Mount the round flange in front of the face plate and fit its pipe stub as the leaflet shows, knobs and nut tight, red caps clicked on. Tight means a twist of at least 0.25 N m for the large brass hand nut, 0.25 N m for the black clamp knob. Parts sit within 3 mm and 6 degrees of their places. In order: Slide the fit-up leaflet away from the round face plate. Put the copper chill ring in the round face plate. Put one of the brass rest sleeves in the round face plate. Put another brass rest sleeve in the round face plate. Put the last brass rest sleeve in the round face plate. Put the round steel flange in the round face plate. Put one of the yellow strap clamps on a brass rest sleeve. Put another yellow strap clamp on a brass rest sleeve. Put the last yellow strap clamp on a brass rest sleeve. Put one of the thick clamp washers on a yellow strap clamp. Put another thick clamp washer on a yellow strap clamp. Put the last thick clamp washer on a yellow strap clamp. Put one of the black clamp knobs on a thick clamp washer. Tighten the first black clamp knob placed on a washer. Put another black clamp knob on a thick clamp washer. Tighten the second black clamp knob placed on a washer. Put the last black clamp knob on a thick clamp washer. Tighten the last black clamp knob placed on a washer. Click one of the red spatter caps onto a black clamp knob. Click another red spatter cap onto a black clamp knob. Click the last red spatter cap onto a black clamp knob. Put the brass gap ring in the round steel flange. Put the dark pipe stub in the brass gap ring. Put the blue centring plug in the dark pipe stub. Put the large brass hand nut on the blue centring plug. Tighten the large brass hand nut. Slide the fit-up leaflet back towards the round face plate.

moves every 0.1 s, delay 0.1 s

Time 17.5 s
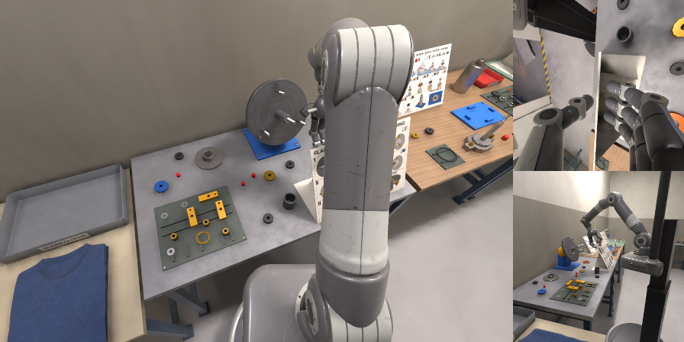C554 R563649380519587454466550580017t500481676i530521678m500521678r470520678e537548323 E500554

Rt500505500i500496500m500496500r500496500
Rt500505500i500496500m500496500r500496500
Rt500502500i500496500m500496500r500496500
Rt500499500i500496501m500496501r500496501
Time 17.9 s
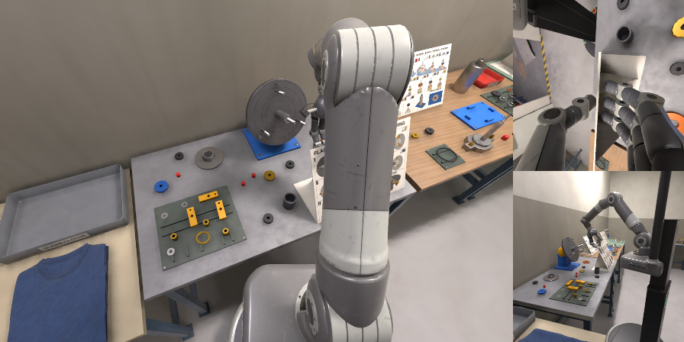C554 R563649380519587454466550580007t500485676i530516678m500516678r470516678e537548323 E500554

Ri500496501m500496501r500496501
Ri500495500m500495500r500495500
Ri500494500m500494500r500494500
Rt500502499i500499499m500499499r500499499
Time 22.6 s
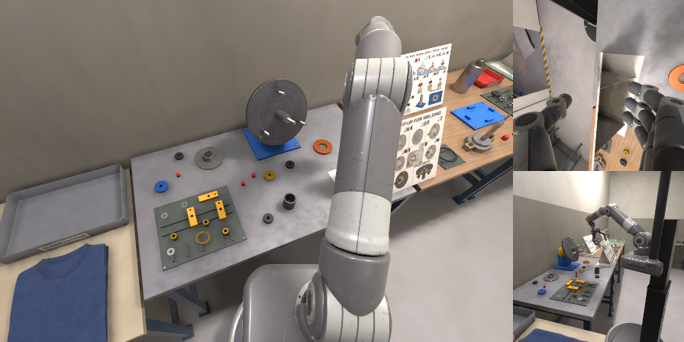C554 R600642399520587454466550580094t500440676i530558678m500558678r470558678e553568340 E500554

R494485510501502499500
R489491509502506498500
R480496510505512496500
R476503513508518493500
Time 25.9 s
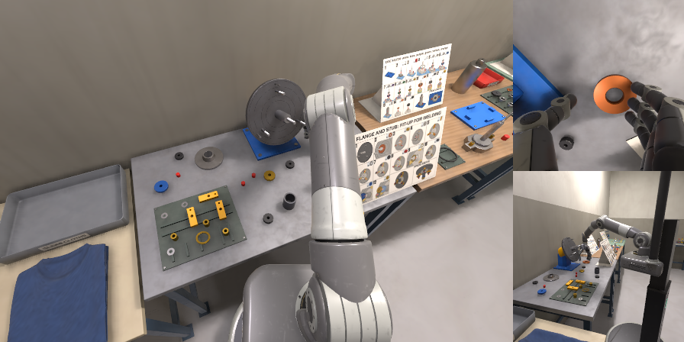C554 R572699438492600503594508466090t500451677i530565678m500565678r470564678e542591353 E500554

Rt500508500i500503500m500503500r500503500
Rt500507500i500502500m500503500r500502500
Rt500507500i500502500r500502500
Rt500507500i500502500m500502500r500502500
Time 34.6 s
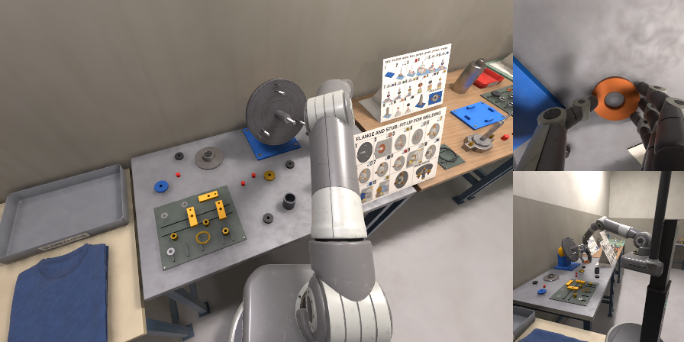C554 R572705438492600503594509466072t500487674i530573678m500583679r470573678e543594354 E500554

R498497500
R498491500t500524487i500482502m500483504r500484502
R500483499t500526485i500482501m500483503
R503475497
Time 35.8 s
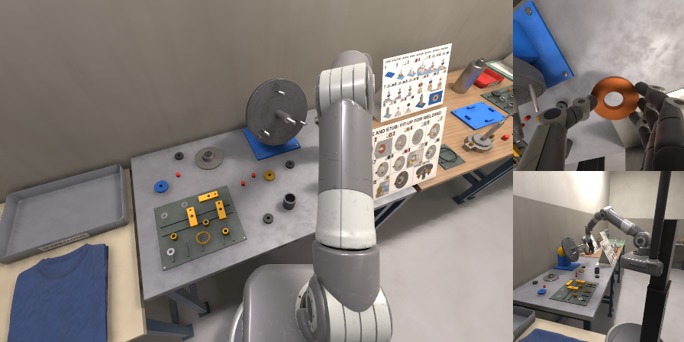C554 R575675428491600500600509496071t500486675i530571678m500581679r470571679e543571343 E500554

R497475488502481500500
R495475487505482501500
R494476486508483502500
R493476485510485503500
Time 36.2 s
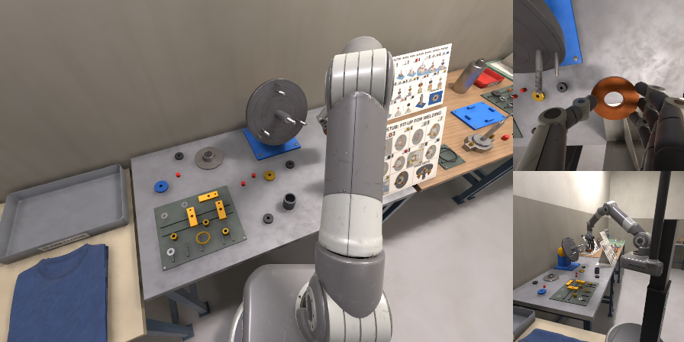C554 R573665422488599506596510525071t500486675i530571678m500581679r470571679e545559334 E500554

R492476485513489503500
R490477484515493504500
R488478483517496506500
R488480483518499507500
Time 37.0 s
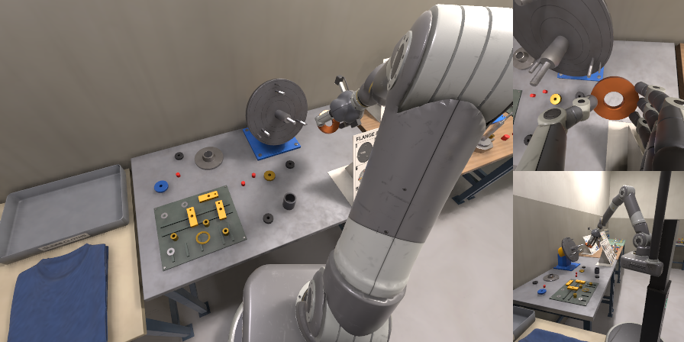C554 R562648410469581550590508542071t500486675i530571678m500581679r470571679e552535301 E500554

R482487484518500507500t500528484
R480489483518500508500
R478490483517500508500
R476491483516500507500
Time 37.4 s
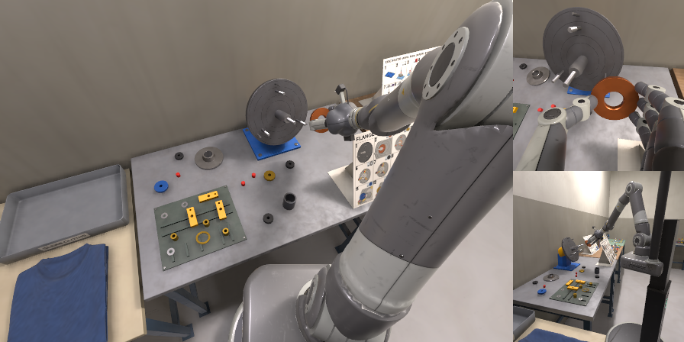C554 R553643403462561569590506544071t500486675i530571678m500581679r470571679e553531290 E500554

R472492482514500506500
R470495482512500505500
R471497485509499504500
R474500488506499502500
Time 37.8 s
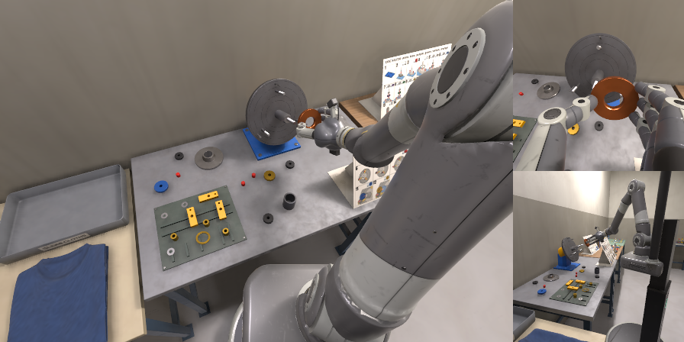C554 R540641396458545579589505545071t500486675i530571678m500581679r470571679e551529287 E500554

R479502494503500501500
R483504499501500501500
R488505506
R492506511
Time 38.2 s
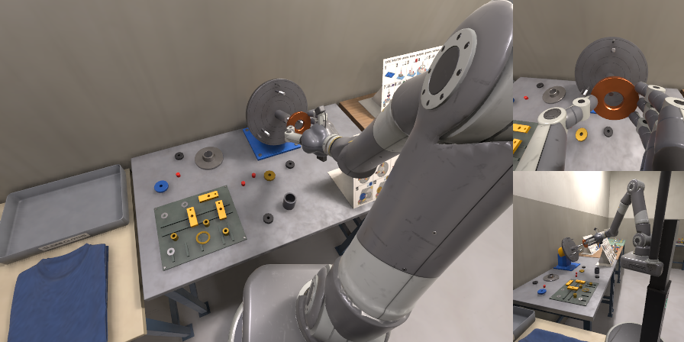C554 R532643395457542580589505545071t500486675i530571678m500581679r470571679e550530289 E500554

R493507517
R491509520
R491509520
R493508518
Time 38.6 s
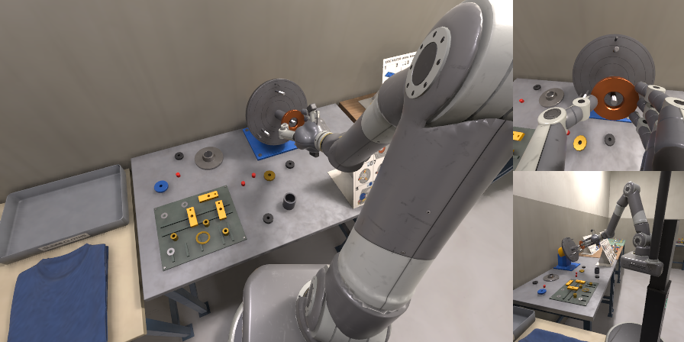C554 R528647403457542580589505546071t500486675i530571678m500581679r470571679e551533298 E500554

R495505512
R498502507
R499500503
hold
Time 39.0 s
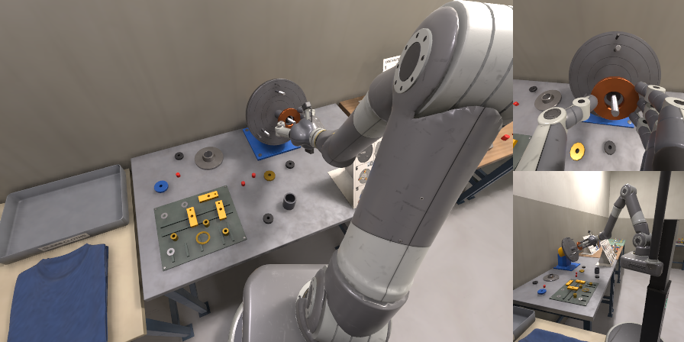C554 R527649408457542580589505545071t500486675i530571678m500581679r470571679e551535302 E500554

hold
R501498499501500499500
hold
hold
R500499500
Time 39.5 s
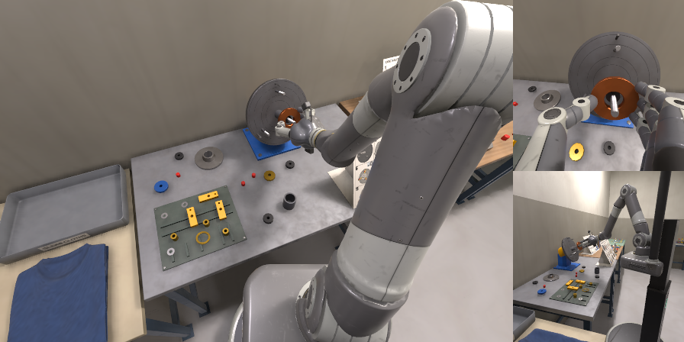C554 R527649408457542580589505545071t500486675i530571678m500581679r470571679e551535302 E500554

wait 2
R499499500
R498499502
R498500504500500499500
R498501504
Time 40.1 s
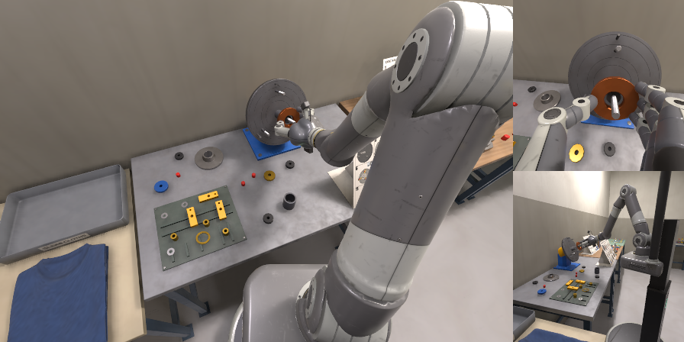C554 R526650409457543580589504545071t500486675i530571678m500581679r470571679e551536303 E500554

R499501504
R499500504
R499500504
R498501503
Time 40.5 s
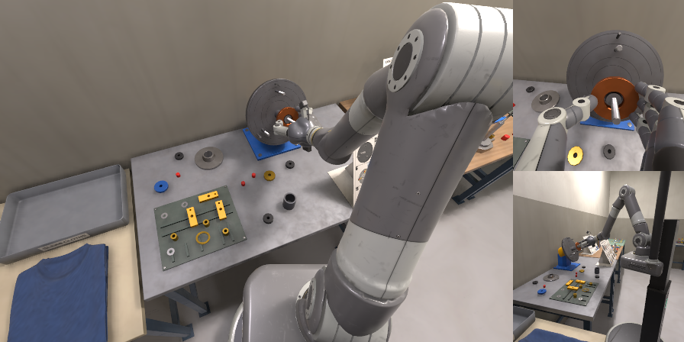C554 R525651411457543580589505545071t500486675i530571678m500581679r470571679e551536305 E500554

R499500502
hold
hold
hold
hold
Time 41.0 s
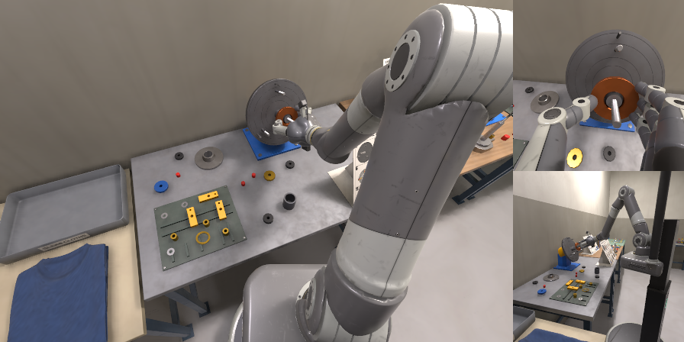C554 R525651412457543580589504545071t500486675i530571678m500581679r470571679e551537305 E500554

R497503508
R494507516t500529483i500482502m500483503
R492509520
R492509520
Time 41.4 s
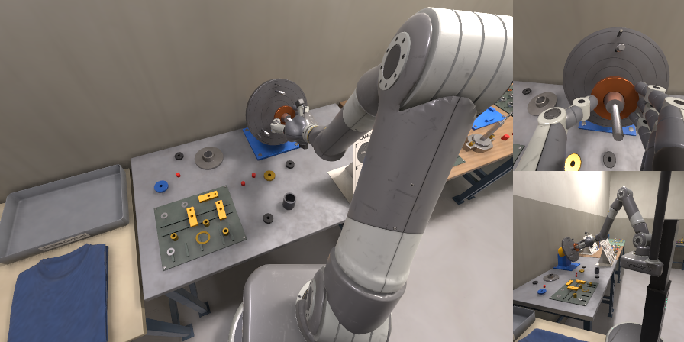C554 R523654418457543580589505546071t500486675i530571678m500581679r470571679e551540311 E500554

R494506516
R495504511
R498501505
hold
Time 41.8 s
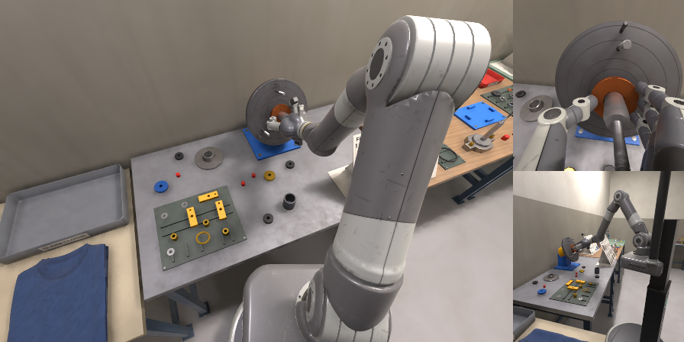C554 R520657423457543580589504545071t500486675i530571678m500581679r470571679e550543316 E500554

hold
R500499499
hold
Rt500487499i500499503m500497503r500498503
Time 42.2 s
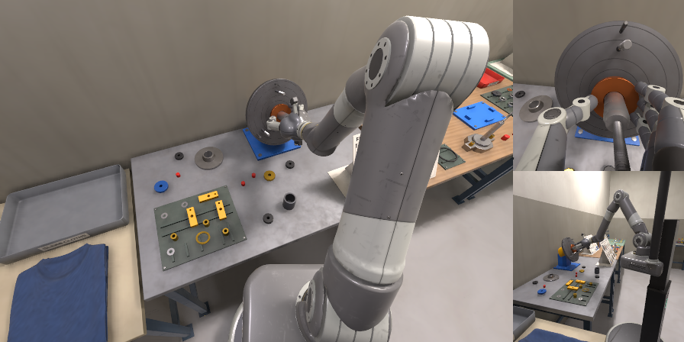C554 R520657423457543580589504545071t500486675i530571678m500581679r470571679e550543316 E500554

Rt500489497i500493504m500493504r500493504
Rt500490496i500493504
Rt500485500i500501502m500495503r500494504
R499502500499500500500t500491502i500509499m500505499r500505500
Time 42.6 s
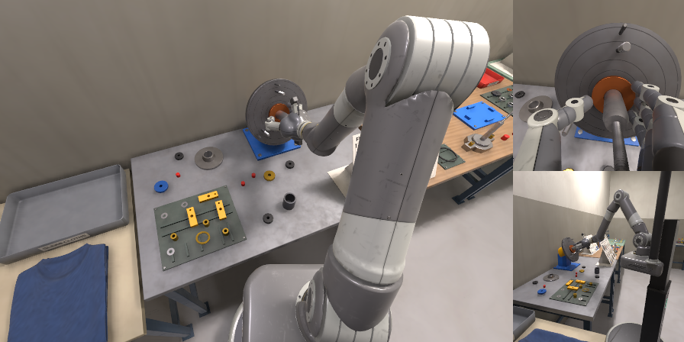C554 R520656423457542580589504545077t500475672i530566683m500575683r470566683e550543316 E500554

Rt500494504i500513498m500512497r500513498
Ri500513497m500513496r500517496
Rt500500502i500510498m500509497r500514497
Ri500508498m500505498r500511497
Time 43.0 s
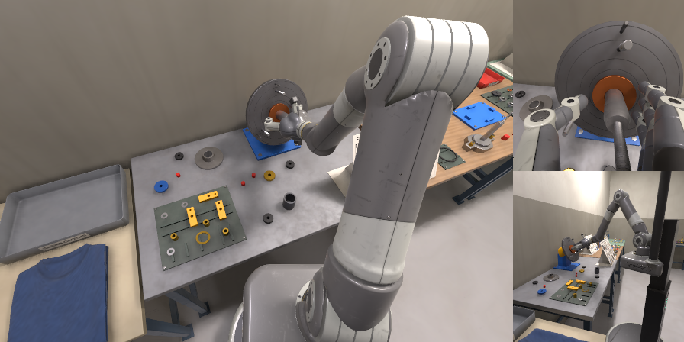C554 R520657423457543580589504545096t500469675i530581680m500588679r470583681e550543316 E500554

Ri500507499r500508498
Ri500506498r500505498
Ri500504499
Rt500501499
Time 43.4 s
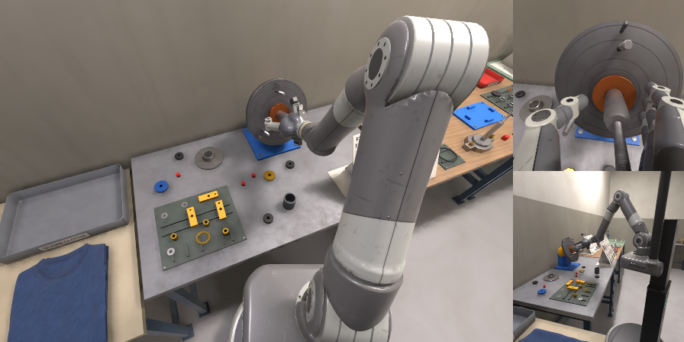C554 R520657423457543580589504545097t500469676i530589678m500590678r470590678e550543316 E500554

R502498496t500502499
R505494489t500502499
R508490482t500502499
R509488477
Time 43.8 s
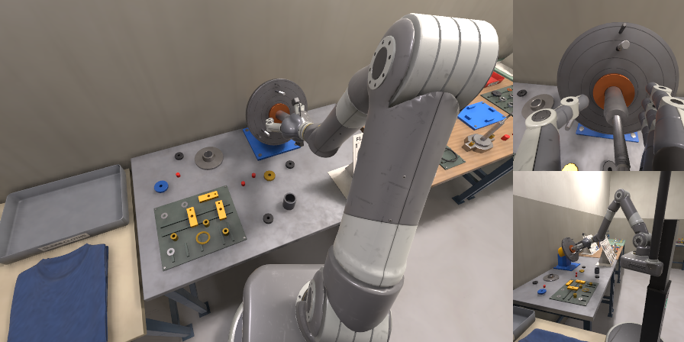C554 R522654419458543580589504545096t500471675i530590678m500590678r470590678e550540312 E500554

R509488477
R507490480
R505493485
R504495490
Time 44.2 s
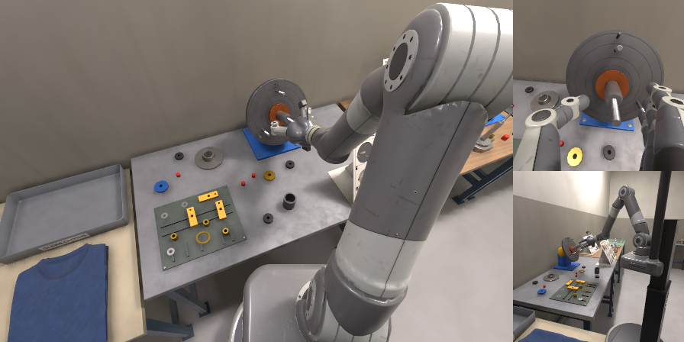C554 R526650411458543580589504545095t500472674i530590678m500590678r470590678e550537305 E500554

R502497495
hold
R500500500
hold
hold
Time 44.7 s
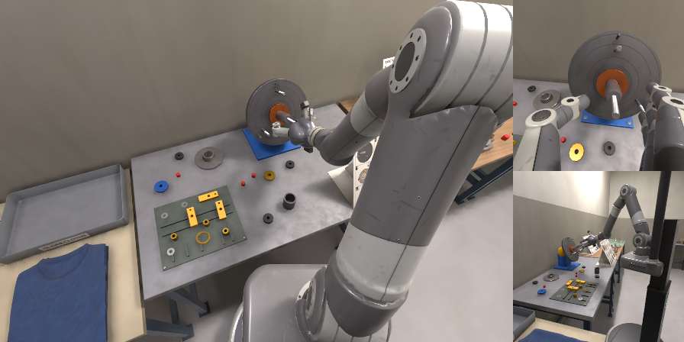C554 R526649409457543580589504545095t500472674i530590678m500590678r470590678e550535302 E500554

R502496497t500462502i500479501m500479501r500479501
R504490496
R503481501m500485499
R500474507i500491498m500491498r500491498
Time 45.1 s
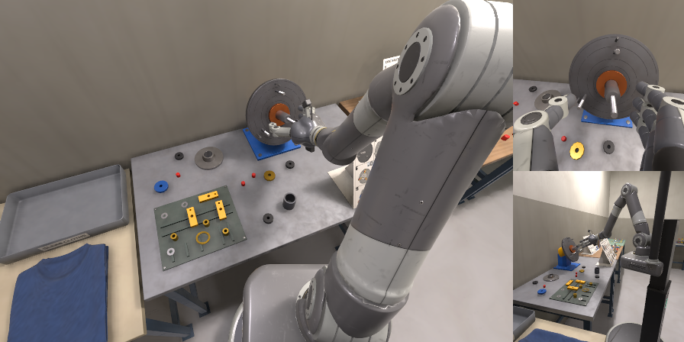C554 R527645408457543580589505545107t500440677i530570679m500570679r470570679e550533298 E500554

R493473510t500494499i500494499r500494499
R487475509
R482480506
R477487501
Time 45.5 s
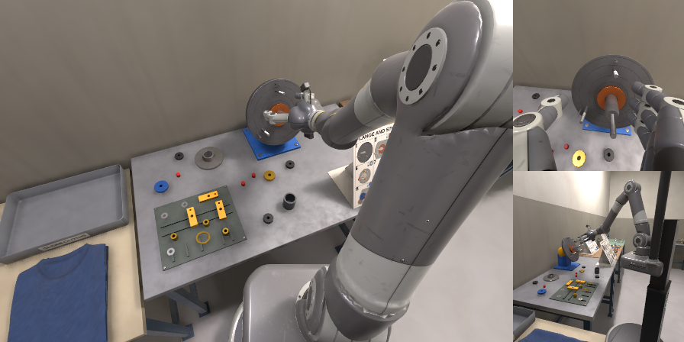C554 R524635412457543580589505545107t500434676i530564678m500564678r470565678e547531293 E500554

R471495496
R464502492
R458510490
R455516489
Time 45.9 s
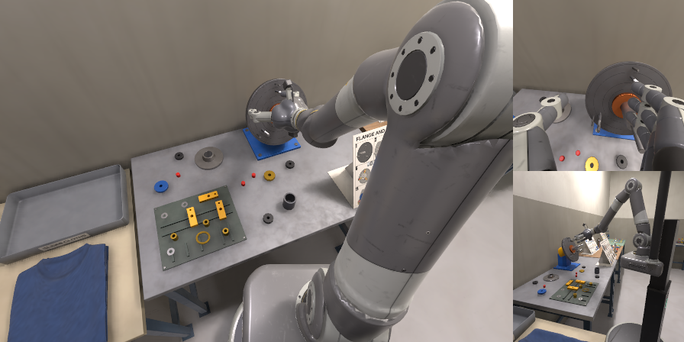C554 R507635409457543580589505545107t500434676i530564678m500564678r470564678e542530290 E500554

R455520489
R456521491
R456522492
R458520494e484509521
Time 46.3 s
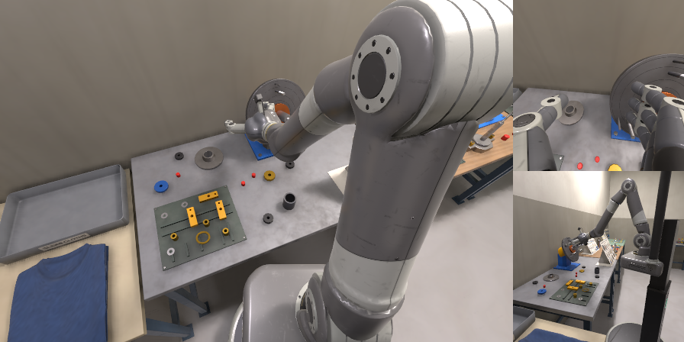C554 R489643405457543580589504545107t500434676i530564678m500564678r470564678e537531295 E500554

R464515495e486508517
R471510496e486507511
R478505497e486505504
R486501499e486502500
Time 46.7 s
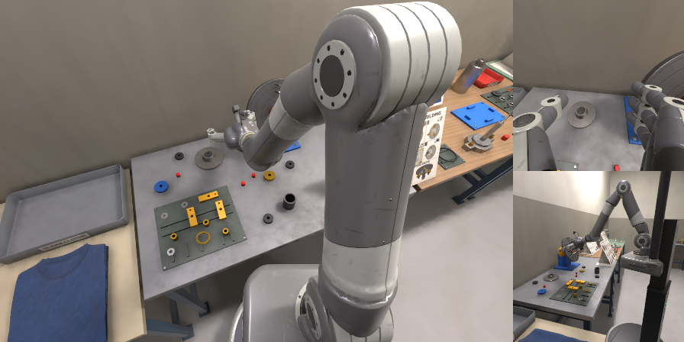C554 R473649403457543580589504545107t500434676i530564678m500564678r470564678e528535302 E500554

R494500500e491501499
hold
hold
hold
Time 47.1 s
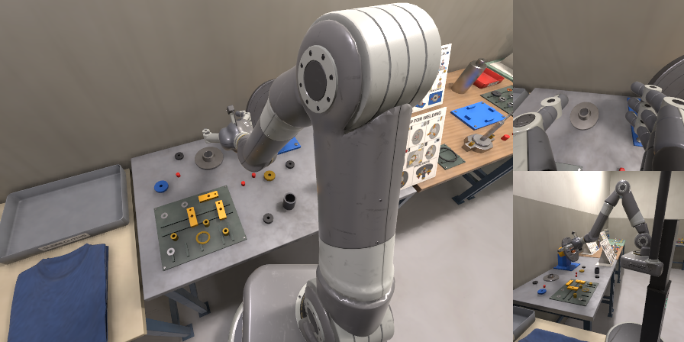C554 R472649403457543580589504545107t500434676i530564678m500564678r470564678e526535302 E500554

hold
Rt500496501i500510500m500504501r500509500
Rt500489502i500524497m500513501r500524497
Rt500480501i500545489m500520501r500545489
Rt500482500i500544483m500520499r500545483
Rt500484498i500529485m500513499r500530485
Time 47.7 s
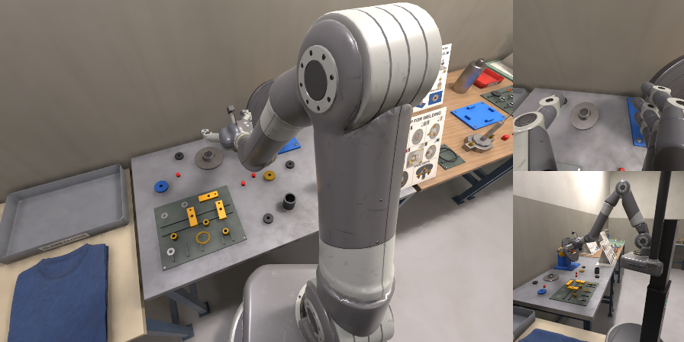C554 R472649403457543580589504545139t500419678i530600673m500581679r470600673e526535302 E500554

Rt500491498i500514490r500514491
Ri500508494r500509493
Ri500506496
Ri500504497 B499500501
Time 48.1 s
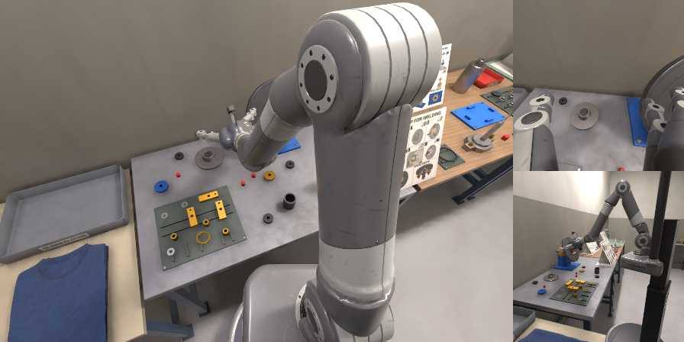C554 R472649403457543580589504545152t500407676i530622659m500591678r470623658e526535302 E500554

B491500508
B476500520
R499498496 B461499533
B452498541
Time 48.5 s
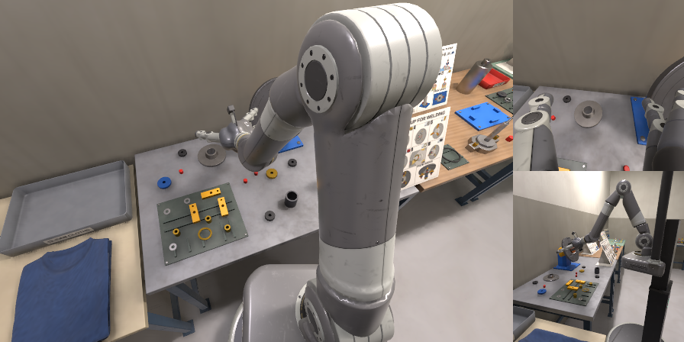C554 R472650403457543579589505545152t500407676i530625657m500591678r470625657e525535298 E500554

B450498542
R500500501 B456499536
B468499527
R501501502 B483500515
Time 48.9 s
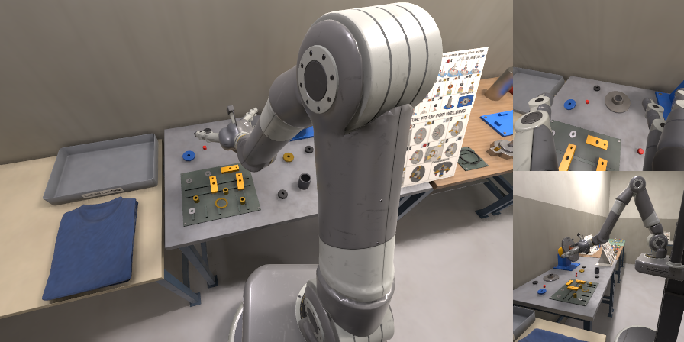C554 R472649403458543580589504545152t500407676i530625657m500591678r470625657e525535301 E500554

R502502503
hold
hold
hold
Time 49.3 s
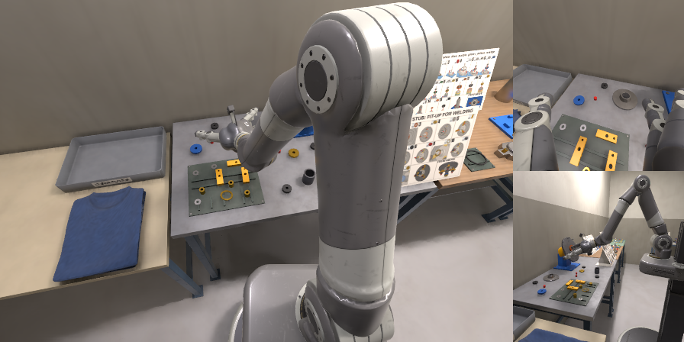C554 R472649403457543580589504545152t500407676i530625657m500591678r470625657e526535301 E500554

hold
hold
hold
hold
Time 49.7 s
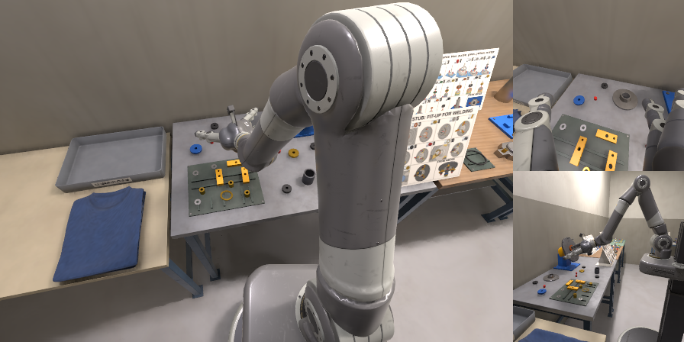C554 R472649403457543580589504545152t500407676i530625657m500591678r470625657e526535302 E500554

R503500494500499498500t500507500m500494500
R507501488499498496500t500513500m500488500
R510509482496496489500t500512500m500489500e498493484
R512518478494493481500t500510499m500490499e493493482
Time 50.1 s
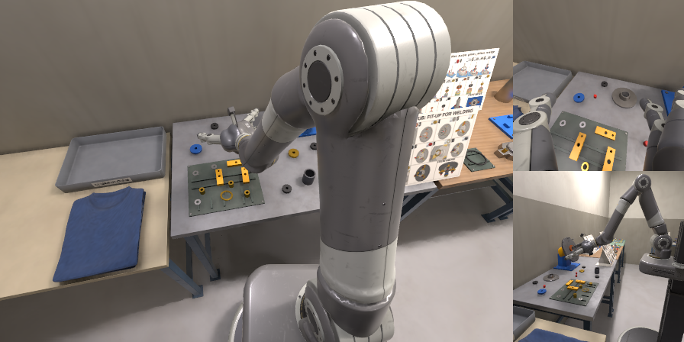C554 R474650399458546578588500547141t500417676i530625657m500581679r470625657e526533298 E500554

R512525476492488475500t500508500m500490500e490495483
R512528478489485472500t500506500m500490500e489497486
R511527480488483472500t500506500m500489500e492499493
R510524482488482474500t500507500m500489500e501501502
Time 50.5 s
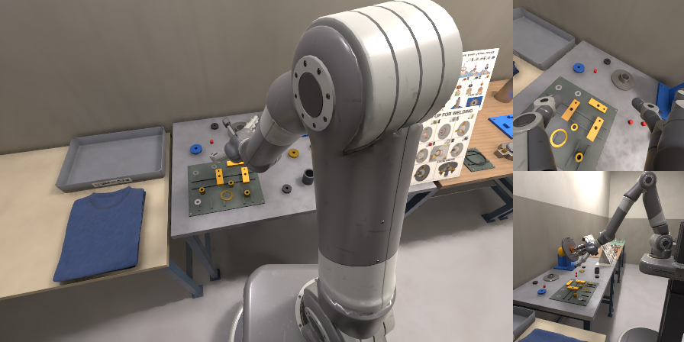C554 R479662389466570563572477565119t500426676i530625657m500568679r470625657e522532292 E500554

R508518488490486481500t500508500m500489500e510502508
R506510494494492489500t500508500m500489500e515502511
R504507495495494493500t500508500m500489500e519502513
R503507494495494494500t500508500m500489500e521503515
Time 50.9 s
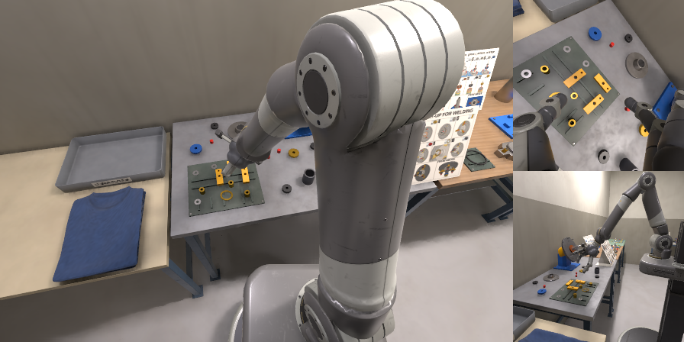C554 R483669384475584548552469580097t500434676i530625657m500555678r470625657e528533296 E500554

R502507496496494494500t500509500m500488500e520504515
R502506496496494494500t500509500m500488500e518505514
R502507495496494494500t500509500m500488500e516505513
R503509494495493493500t500509500m500487500
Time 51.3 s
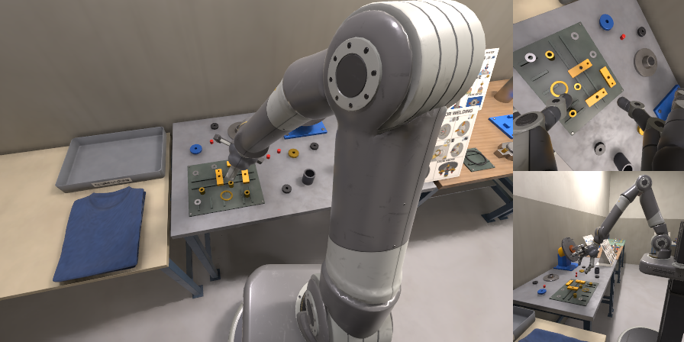C554 R484672381479589541541470586074t500443676i530625657m500541679r470625657e535534302 E500554

R506515490491488489500t500511500m500488500
R508520486488483486500t500511500m500494500
R509526484486480486500t500512500m500496500
R510532480484479487500t500512500
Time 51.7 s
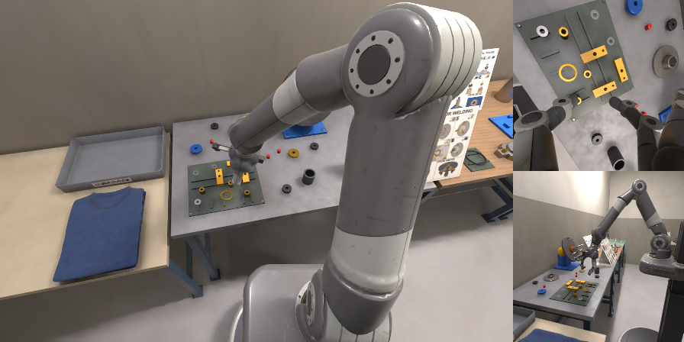C554 R487679376489596525517477596050t500455676i530625657m500529679r470625657e543541314 E500554

R510533482486482489500t500513500
R507531488491488493500t500504499i500499501m500494498e498521526
R503524493495494497500t500512496i500496503m500481493r500497503
R501516497t500504499i500499500m500497499r500499500
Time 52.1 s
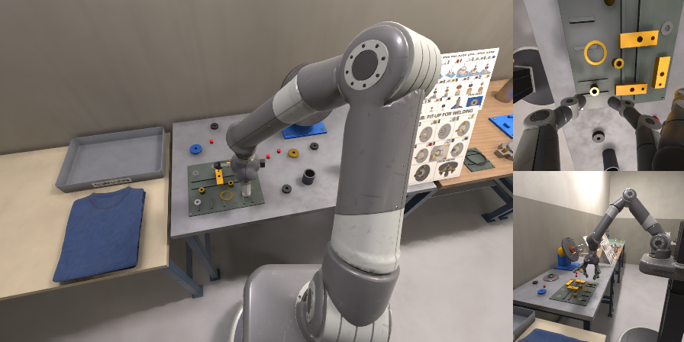C554 R491693369499600506492494599034t500466676i530624657m500524677r470625657e544551326 E500554

R501508500t500511498i500497502m500491497r500497502
Rt500500502i500503498m500511504r500502498
R500500500i500503498m500510503
hold
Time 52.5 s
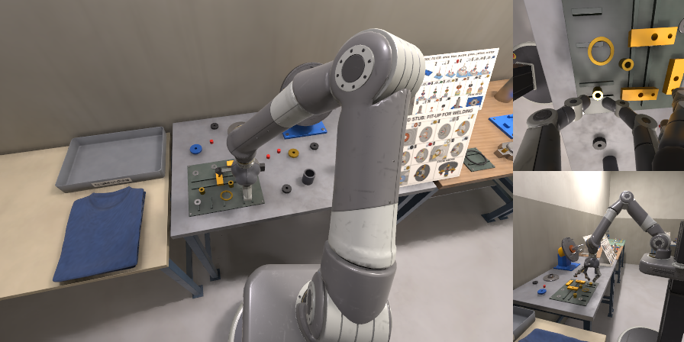C554 R491696369499600505491495599024t500473675i530624658m500520677r470623658e544552328 E500554

hold
Rt500499500
hold
R500505500
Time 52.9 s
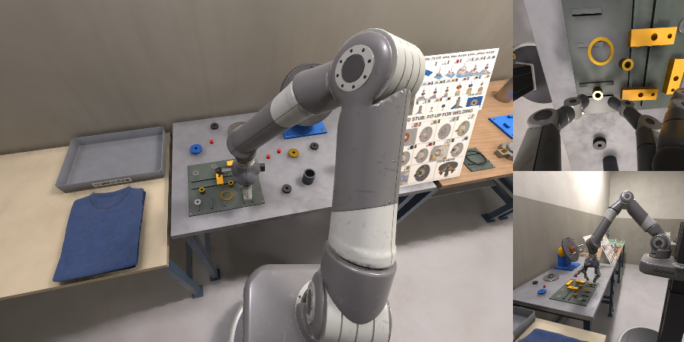C554 R491696369499600505491495599033t500471676i530624658m500527678r470625657e544552328 E500554

R500514500
R500518501
R500516501
R500509500
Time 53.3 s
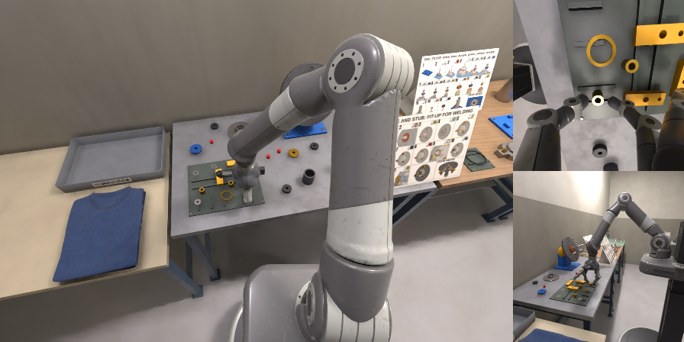C554 R491703369499600505491495600033t500471676i530624658m500527678r470625657e542556331 E500554

R500503499
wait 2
Rt500501500m500499500
Rt500506500m500495500
hold
